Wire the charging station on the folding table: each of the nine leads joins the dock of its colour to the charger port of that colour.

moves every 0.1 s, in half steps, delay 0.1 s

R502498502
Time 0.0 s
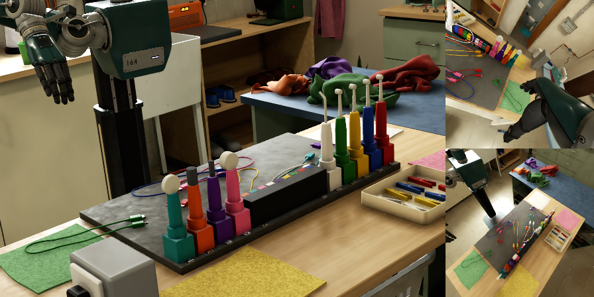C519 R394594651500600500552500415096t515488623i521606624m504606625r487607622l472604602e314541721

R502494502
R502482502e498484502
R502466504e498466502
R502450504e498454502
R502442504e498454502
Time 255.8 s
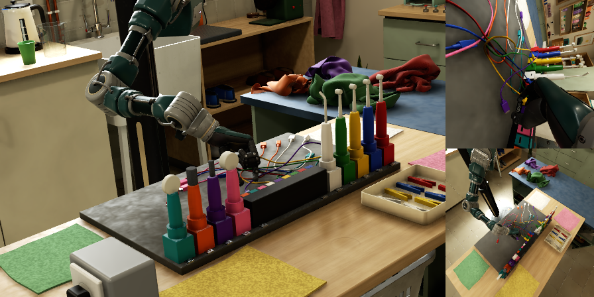C519 R500654642528582450587500549013t514527625i515567626m506543574r490540566l478539560e411613711

hold
hold
hold
R498498502
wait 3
R502524502500500498500
R502546502502500494500
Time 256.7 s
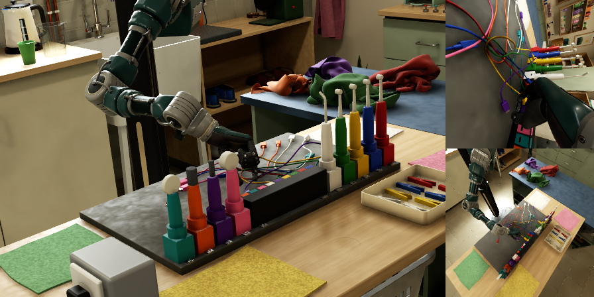C519 R500654642528582450587500549013t514527625i515567626m506543574r490540566l478539560e411613711

R502552504
R500540504
R500522502
hold
Rt502500500
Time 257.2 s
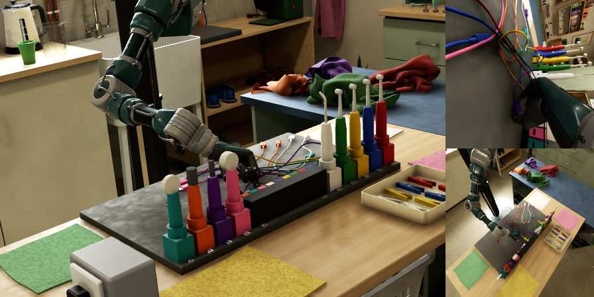C519 R500663642530582451587497549013t513527624i515567626m506543574r490540566l478539560e414616714

hold
Rt503500500
R502504502500502500500
R504502502500510500500
R506500502500516500500t503499500
R506498502500522500500
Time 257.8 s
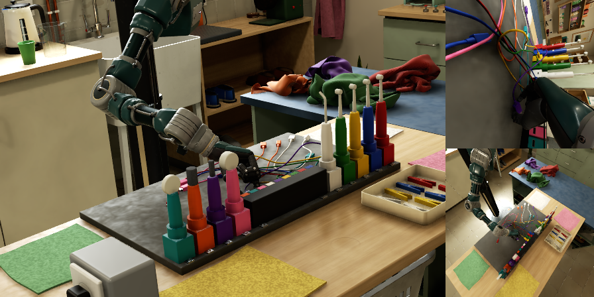C519 R500663642528582449589497545013t514527624i515567626m506543574r490540566l478539560e414617714

R506498502500522498500t504500500
R506496502500518498500
R504496504500512500500
hold
hold
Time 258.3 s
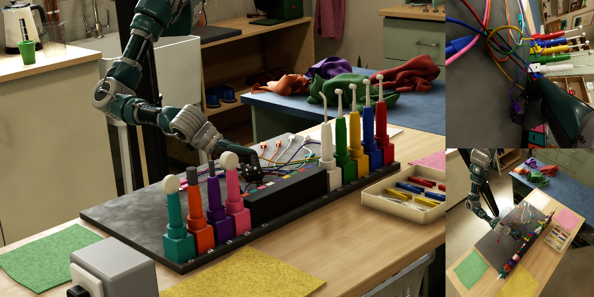C519 R501663642521582446595497532014t516526624i515567626m506543574r490540566l478539560e413619717

hold
Rt499505500i500494500
hold
Ri501493500
Rt499504500i501493500
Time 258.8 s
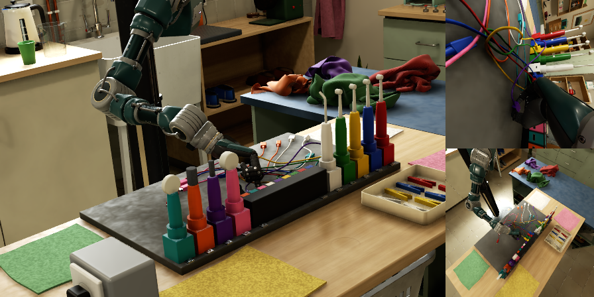C519 R501663642520582446595497532008t516530624i515562626m506543574r490540566l478539560e413619717

Rt500504500i501495500
Rt500505499i501493498r500500499
Rt502515495i503484493m500500497r500500497l501501498
Rt503525490i504475488
Rt503526489i504475488m500500497r500500497l501501497
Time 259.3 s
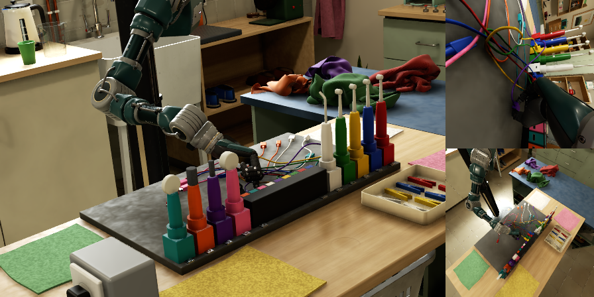C519 R501663642520582446595497532004t515531624i517558626m506543573r490540564l479539559e413619717

Rt503527489i503474488m500500497r500500497
Ri503474488m500500497l500500498
Rt505526490m500500497r500500497l500500498
Rm500500497l500500498
hold
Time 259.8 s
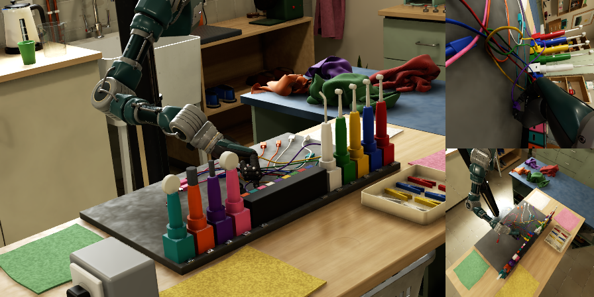C519 R501663642520582446595497532003t514533624i516558626m506543568r490540560l479540555e413619717

R500488502m500500497r500501497l500501498
R500470502
R502448500500496500500t505526490m500500497l500501498
R504436500498488498500
R506444498498480498500m500501498r500501499l500501498
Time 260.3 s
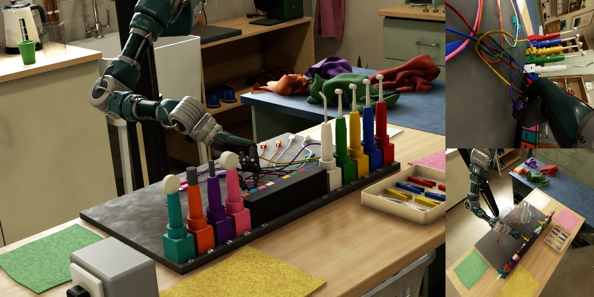C519 R501656642522582446594497533003t515532624i516558626m507544564r490541557l478541552e412617716

R508466498496472496500
R508486496496468496500
R508494496496464494500r499501499
R512500495496466494500
R514512491498470494500
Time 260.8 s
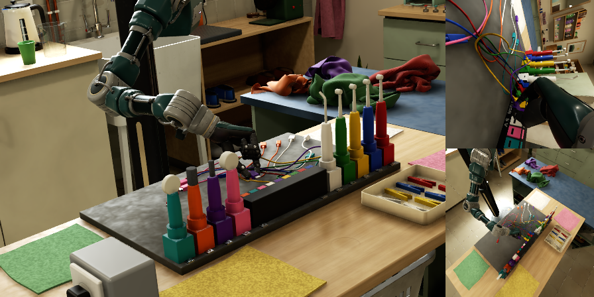C519 R504649640538579452582495556004t515532624i516558626m507545563r490543556l478542551e413613710

R517524487498480498500
R517530485
R512526491500498500500
hold
hold
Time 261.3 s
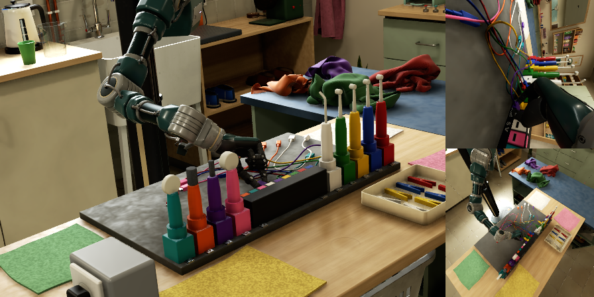C519 R507655637545577456575494566004t515532624i516558626m507545563r489543556l478542551e420613706

hold
hold
R486500509
R473500517
R455504522502506504500
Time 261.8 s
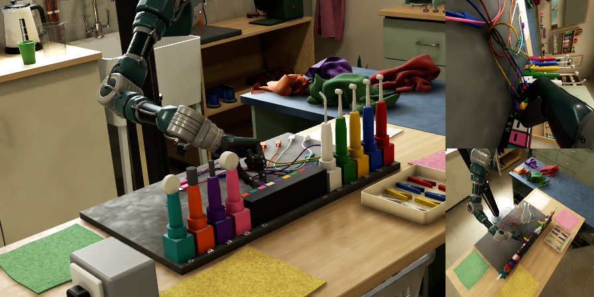C519 R506655638545578456575494566004t515532624i516558626m507545563r489543556l478542551e420614706

R449510520502514506500
R451518514504520508500
R464524506506520508500
R480528501504514506500
R492528500502508504500
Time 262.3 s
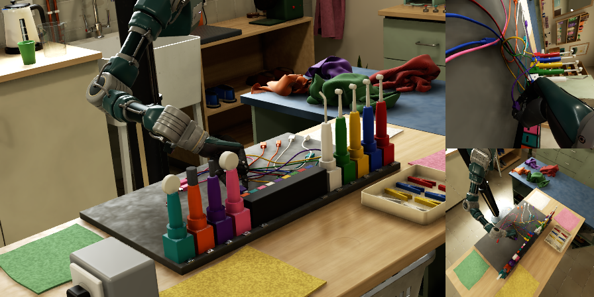C519 R495659641535581453583496555004t516532624i516558626m507545563r489543556l478542551e412614713

R498518502
R500506502
hold
hold
Rt503519494i504481493
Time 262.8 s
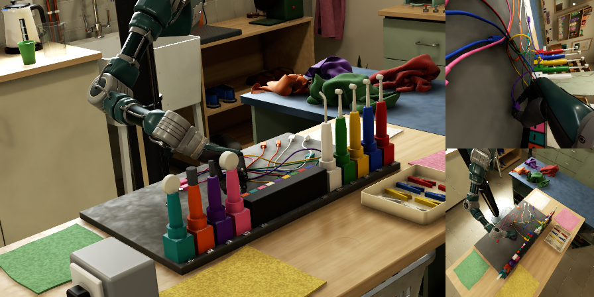C519 R494663641533582453584497554004t516532624i516558626m507545563r489543556l478542551e412615714

Rt501506498i501494498
Rt500499500i499500500
Rt500498500i498501500
Rt500498500i499501499
Rt500498500i499502499
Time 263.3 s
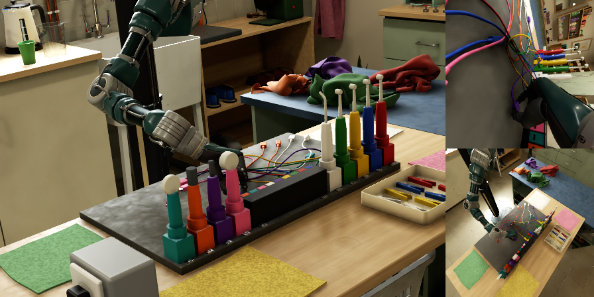C519 R494663641533582453584497554007t516530624i516560626m507545563r489543556l478542551e412615714

Rt500495500i499507499m500500502r500499502l500499501
Rt500495500m500500504r500500504l500498504
Rt500497500i500504500m500499504r500499504l501498506
Rm500499507r500498507l501500504
Rm500500505l501500502
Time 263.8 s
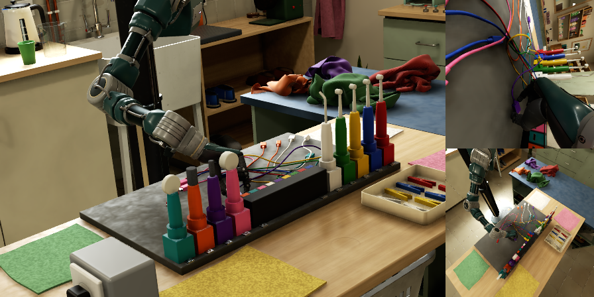C519 R494663641533582453584497554015t515525624i515567625m507544567r490542560l478540555e412615714

Ri500499500m500501504r500499505l500500502
Rm500500502
Rm500500502l500500502
Rt500502500m500500502
Rm499500502
Rl501500501
hold
R502498504500506500500
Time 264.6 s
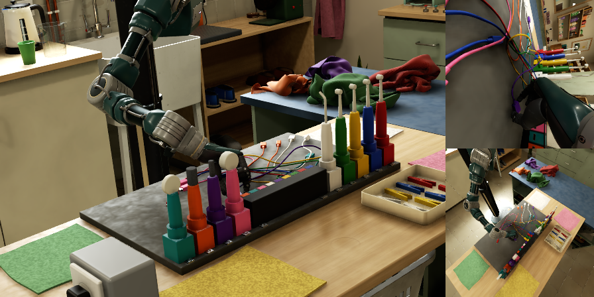C519 R494663641533582453584497554013t515527624i515566625m506543574r490540566l479540559e412615714

R502498506500514500500l500499501
R500500508500522500500
R500500508500528500500e485504519
R500498508500532500500
R502498508498532500500
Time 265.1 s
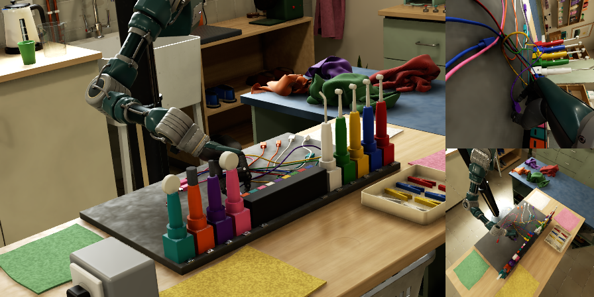C519 R494663642525582448592497539013t515527624i515566625m506543574r490540566l478539560e410616717

R502498508498526500500
R502500508500520500500
R502500504500514500500
hold
hold
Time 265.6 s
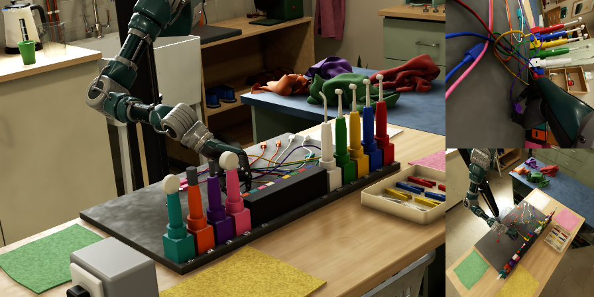C519 R494663643515582444598497521013t515527624i515566625m506543574r490540566l478539560e408618722

R500498502t500499500
Rt500504500i500496500
hold
Ri500496500
Rt500503500i500495500
Rt499503500i500495500
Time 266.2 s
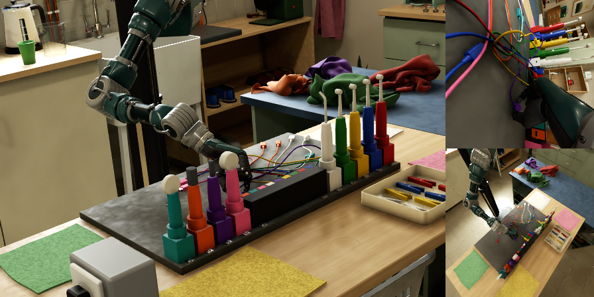C519 R494663643515582444598497521007t515531624i516563625m506543574r490540566l478539560e408619722

Rt500503500i500499500
Rt501506499i501494498r500500499l501500499
Rt502516495i503484494m500500497r500500497l501500497
Rt503524490i505475489
Rt503525490i505475489r500500497l501500497
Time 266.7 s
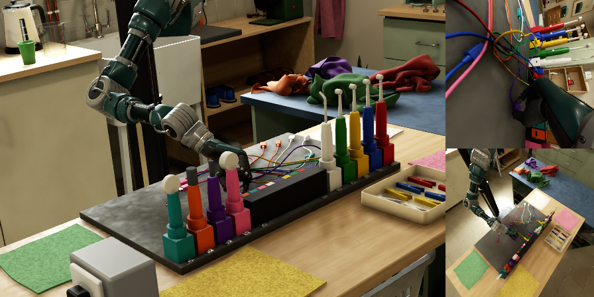C519 R494663643515582444598497521004t515533624i516560625m506544573r490540564l479539558e408619722

Rt503525490i505474489m500500497r500500497l501501497
hold
Rm500500497r500500497l500500498
Rm500500497r500501497l500500498
hold
R500494502m500500497r500501497l500501498
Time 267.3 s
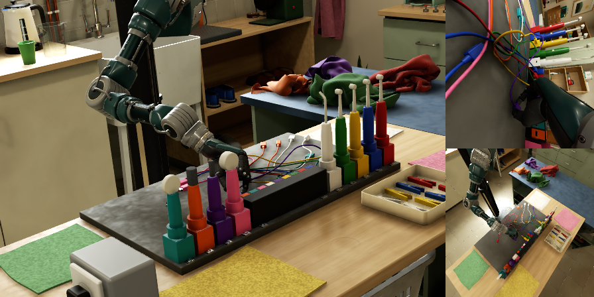C519 R494663643515582444598497521003t515533624i516559625m506544568r490540560l479540554e408619722

R502472502
R504452502500496500500m500500497r500501498
R510444500500484500500m500500497l500501499
R516452499500472500500
R524466495498464500500m500501499r500501499l500501499
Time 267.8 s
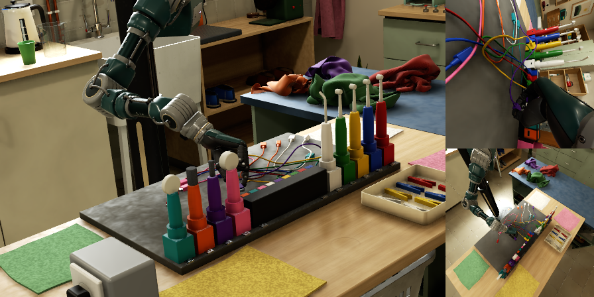C519 R495656643517582445597497525003t515533624i516559625m506544564r490541557l478541552e407616720

R526480495500460502500
R528486495500458502500
R528490495500460500500
R528500493500464500500
R528510489500470500500
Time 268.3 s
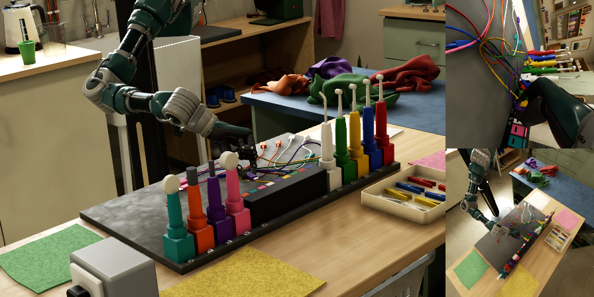C519 R502650641534582453583498556004t515533624i516559625m506545563r490542556l478542551e411610708

R525522485500480500500
R519528485
R508520492
R504506498
hold
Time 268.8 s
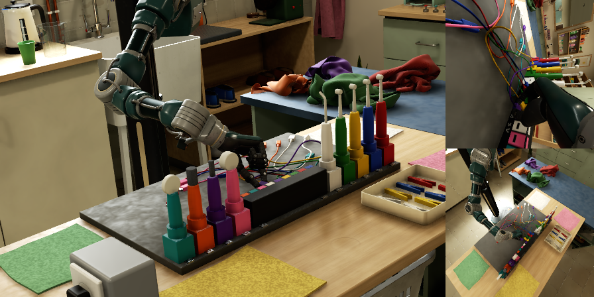C519 R507655638540582459574497567004t515533624i516559625m506545563r490542556l478542551e420609702

hold
R500498502498500500500
R504498498496500502500t503526489i505474488r499501500
R508500494494498504500
R510500492494498504500
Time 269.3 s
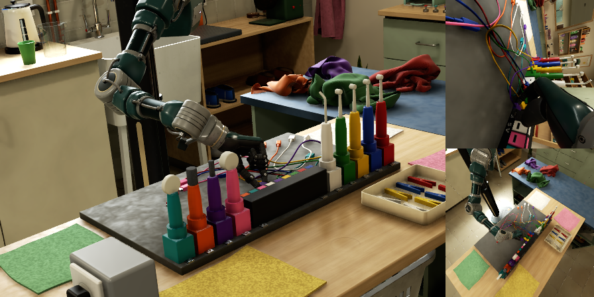C519 R507655638540581458574498567004t515534624i516559625m506545563r490542556l478542551e420609702

R508500494494500504500
hold
R500498500
hold
hold
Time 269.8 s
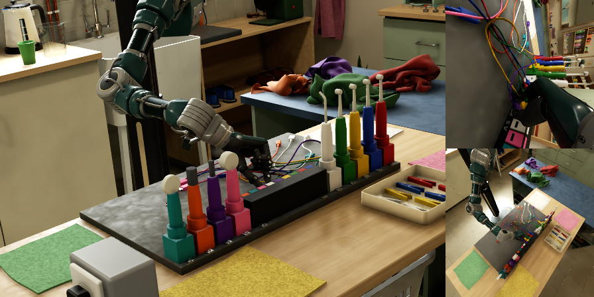C519 R509655636538581455574503568004t515534624i516559625m506545563r489543556l478542551e421609700

hold
R502498500
R504498496
R506498494
R506498496
R502498498
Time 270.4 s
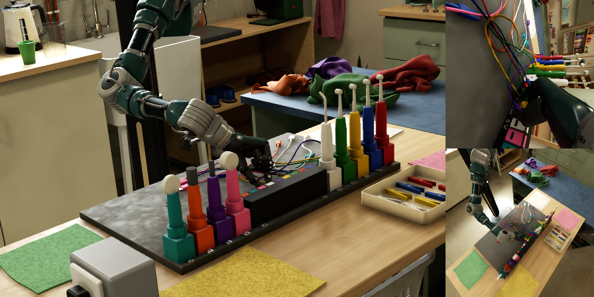C519 R510655635538581455574503568004t515534624i516559625m506545563r489543556l478542551e422608699

R498498498
R502498500
R506498504
R504500502
R500502498
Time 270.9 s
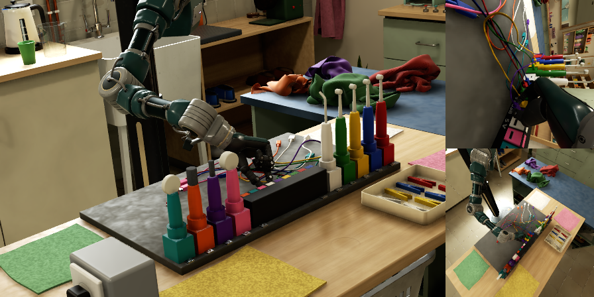C519 R510655634538581455574503568003t516534624i516559625m506545563r489543556l478542551e423608699

R500500496
R504498496
R506498494
R506498492
R509498488
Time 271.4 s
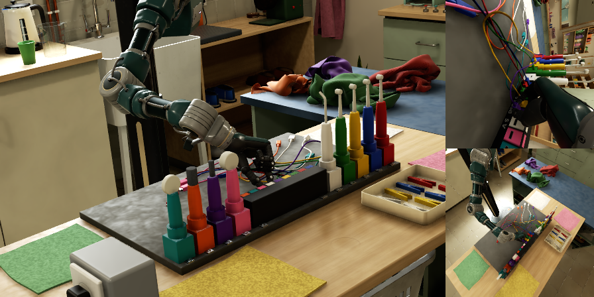C519 R510655634538581455573503568003t516534624i516560625m506545563r489543556l478542551e424608698

R511498486
hold
Rt501525489i505473487
hold
hold
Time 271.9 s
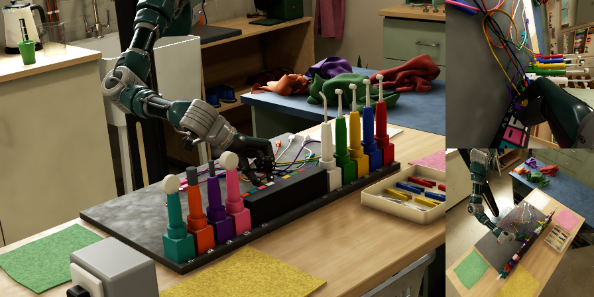C519 R511655633538581456573503568003t517534624i516560625m506545563r489543556l478542551e425608698

R508500490t502530486i506469484
R511500488t502532485i506468483
R513500489
R513500489
hold
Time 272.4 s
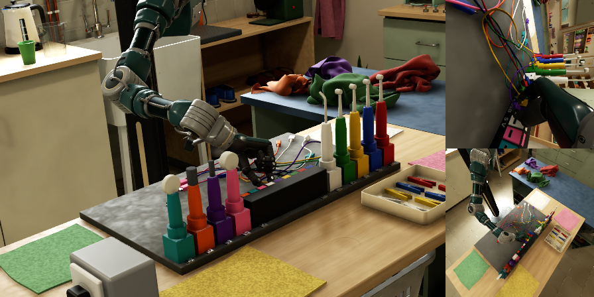C519 R511655633538581456573503568003t516534624i517559625m506545563r489543556l478542551e426608697

hold
R504500498
R500500502t501524490i503474488
R498500502t501509497i501491497
R498500500t500499500i500501500
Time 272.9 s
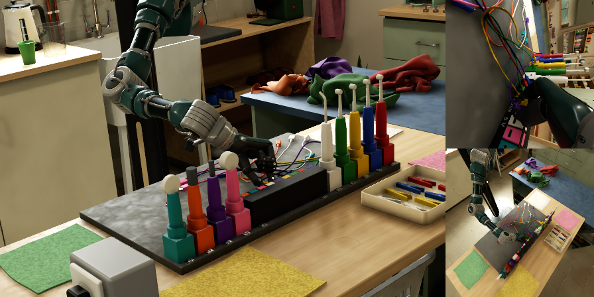C519 R511655633538581455573503568003t516534624i517559625m506545563r489543556l478542551e425608698

hold
Rt500498500i499501500
Rt500498500i499502500
Ri500502500
hold
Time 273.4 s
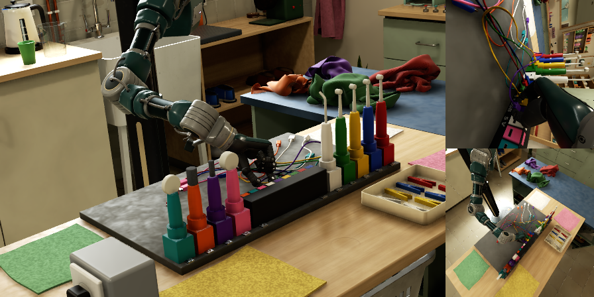C519 R511655632538581455573503568007t516531624i517562626m506545563r489543556l478542551e425608698

R498488504i500502500
R491470512
R485448521
R481428529m500499503r500499502l500499501
R481412529i499500500m500499507r500500504l501497503
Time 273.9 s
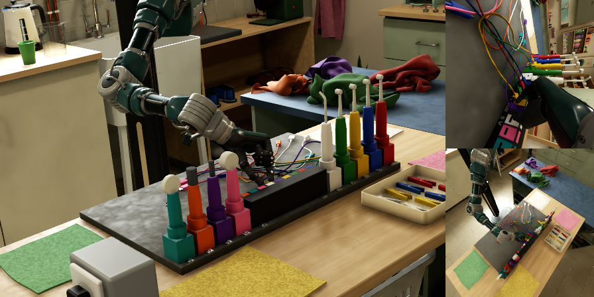C519 R510650634538581455574503568009t516531624i517564626m506545563r489543556l478542551e422607698

R485400525t499499501m500498507r500499503l500499504
R489396524i499500500m500498504r500498506l501499503e476468489
R493396522i499500500m500499504l500501504e481466485
R493396522m500500502r500500503l501499505
R493396522m500501503r500500502
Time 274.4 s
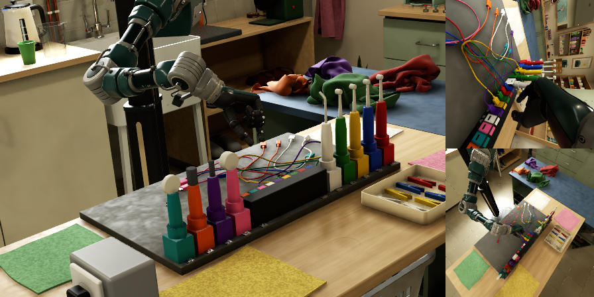C519 R506626640538581455574503568009t515529625i516564626m506542571r490540563l478540555e414600698

R493394524r500500502
R493396524
R493400522
R493410520m500500501r500500501
R493426516e505472482
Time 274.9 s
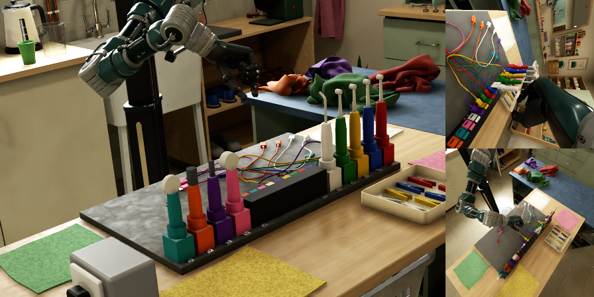C519 R504600645539581455573503568009t515529625i515565626m506543573r490540565l479539559e413594694

R495444514
R498464510
R500482506
hold
hold
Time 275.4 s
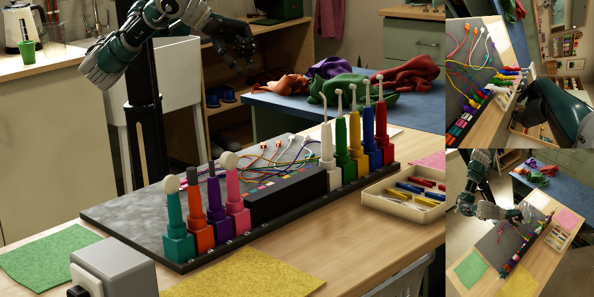C519 R503587648538581455573503568009t515529625i515565626m506543574r490540566l479539559e414590691

hold
Re506506500
Re518518501
Re528528501
Re532532501
Re530528501
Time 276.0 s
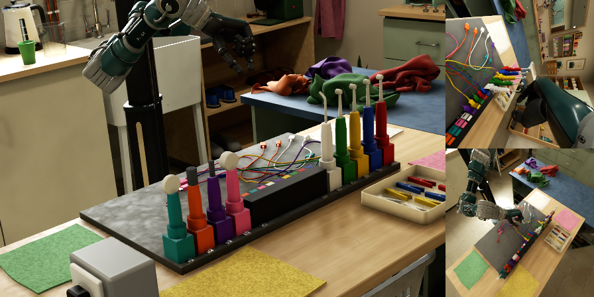C519 R503587648539581455573503568009t515529625i515565626m506543574r490540566l479539559e417593691

hold
hold
hold
B499499501
B495495503
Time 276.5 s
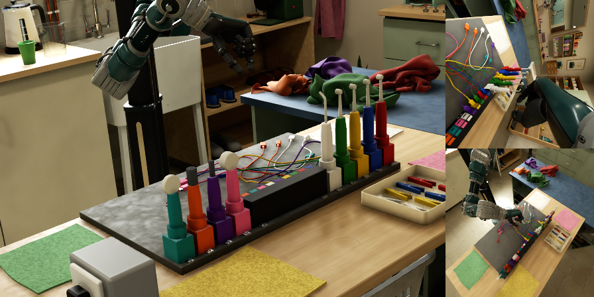C519 R503588648538581455573503568009t515529625i515565626m506543574r490540566l479539559e421596691

B488488508
B479480513
B471473518
B465466521
B460461525
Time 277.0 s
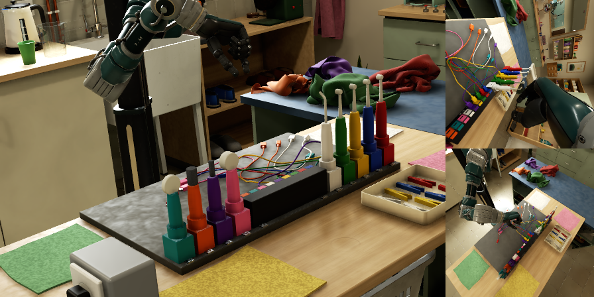C519 R499588643540581457571503571009t515529625i515565626m506543574r490540566l479539559e416596685

B455456528
B452453531
B451451532
B451451532
B452453531
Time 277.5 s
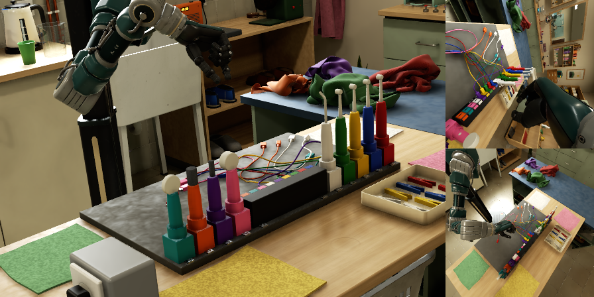C519 R489588630544581461563503578009t515529625i515565626m506543574r490540566l479539559e403596664

B455455529
B459459527
B463464524
B469470520
B476477515
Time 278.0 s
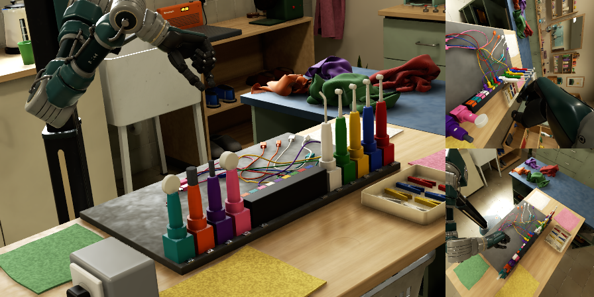C519 R481588618548581466555502583009t515529625i515565626m506543574r490540566l479539559e392596643

B484484510
B491492505
hold
hold
hold
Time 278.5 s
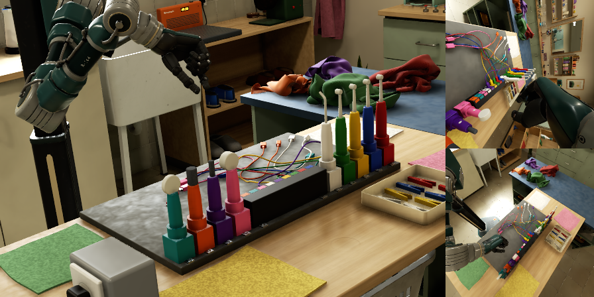C519 R479587614549581467553503585009t515529625i515565626m506543574r490540566l479539559e388596635

hold
hold
hold
hold
hold
R513508523500506500500t500499500
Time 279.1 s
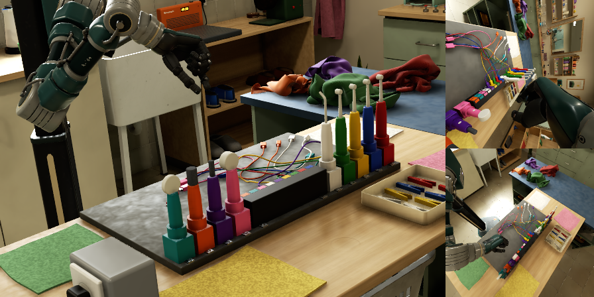C519 R479588614549581467553503585009t515529625i515565626m506543574r490540566l479539559e388596635

R526520543500514500500
R541534568500522500500
R551540580500526498500
R558544591500528498500
R562546595502530498500
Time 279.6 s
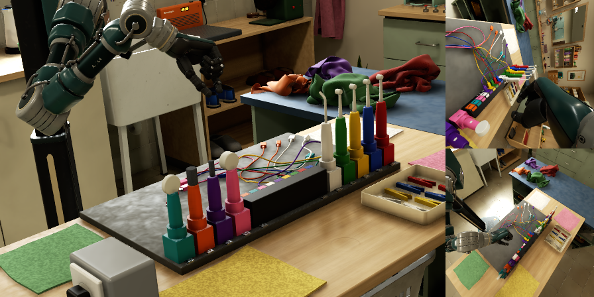C519 R486594625544581461564503577010t515529625i515565626m506543574r490540566l479539559e388599637

R564548597502530498500
R564548597502530498500
R564546597500530498500
R564546597500530498500
R560544591502528498500
